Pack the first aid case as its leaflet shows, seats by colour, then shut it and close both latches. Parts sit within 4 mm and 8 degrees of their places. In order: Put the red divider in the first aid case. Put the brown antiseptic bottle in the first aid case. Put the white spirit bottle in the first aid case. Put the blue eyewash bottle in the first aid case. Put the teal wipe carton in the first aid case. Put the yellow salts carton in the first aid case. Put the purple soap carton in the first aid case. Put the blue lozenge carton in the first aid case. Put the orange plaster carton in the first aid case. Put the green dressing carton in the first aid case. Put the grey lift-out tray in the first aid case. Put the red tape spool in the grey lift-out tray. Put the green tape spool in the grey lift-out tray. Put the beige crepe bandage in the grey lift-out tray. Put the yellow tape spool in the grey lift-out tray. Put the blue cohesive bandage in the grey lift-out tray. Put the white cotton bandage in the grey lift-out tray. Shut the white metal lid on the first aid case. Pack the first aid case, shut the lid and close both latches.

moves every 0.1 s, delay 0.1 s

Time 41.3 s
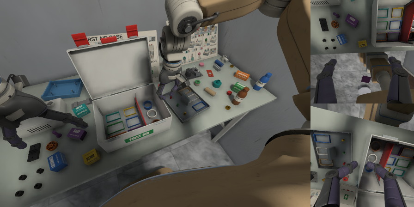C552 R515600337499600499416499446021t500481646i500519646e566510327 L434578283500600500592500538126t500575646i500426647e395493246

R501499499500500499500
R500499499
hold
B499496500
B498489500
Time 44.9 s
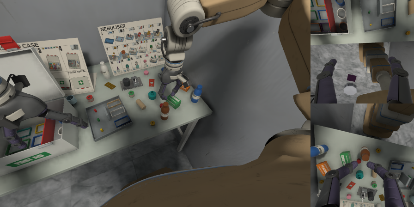C552 R516600337500600499416499446022t500480646i500519646e565510327 L434578283500600500592500538126t500575646i500426647e395493246

R493504495
Ri500505500
R500499499
hold
R501500499
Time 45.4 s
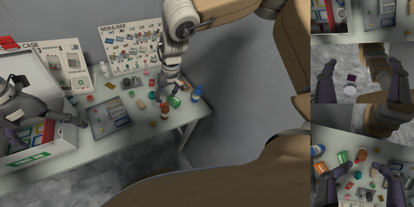C552 R513602336500600500416500446047t500468646i500531646e563511328 L434578283500600500592500538126t500575646i500426647e395493246

R500508499
R500517498
R500521498
R501520499
R501518499
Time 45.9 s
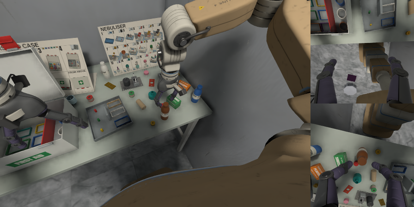C552 R513610336500600500416500446047t500468646i500532646e561516329 L434578283500600500592500538126t500575646i500426647e395493246

R500514499
R500507499
hold
hold
hold
Rt500511500i500489500
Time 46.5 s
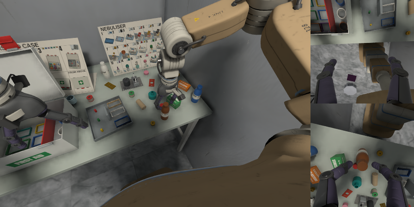C552 R513614336500600500416500446047t500468646i500532646e561519330 L434578283500600500592500538126t500575646i500426647e395493246

hold
Rt500511500i500488500
Rt500502500i500498500
Rt500507498i500490497
Rt500516494i500477491
